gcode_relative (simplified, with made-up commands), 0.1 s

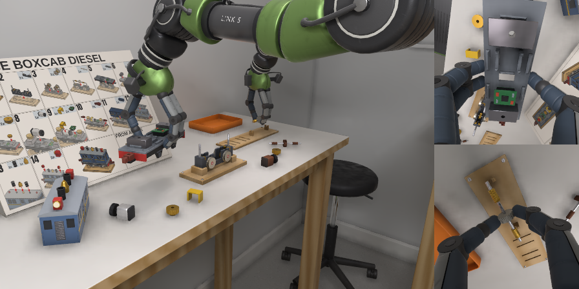R 634 -316 58, -7 0 -100, -92 38 6, 25, tips 0 -16 145, 12 15 149, -12 36 147. L 561 190 125, -4 -1 -100, 96 28 -4, 49, tips 0 34 145, 12 -33 146, -12 -33 146. Base. Camera 26 689 351, 58 -76 -31, -79 -61 2

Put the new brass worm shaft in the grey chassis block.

T1 G91 G1 X-1.8 Y8.3 Z1.9 A0.0 B0.0 C0.0 S20.8
T2 G91 G1 X0.0 Y0.0 Z0.0 A0.0 B0.0 C0.0 S34.8
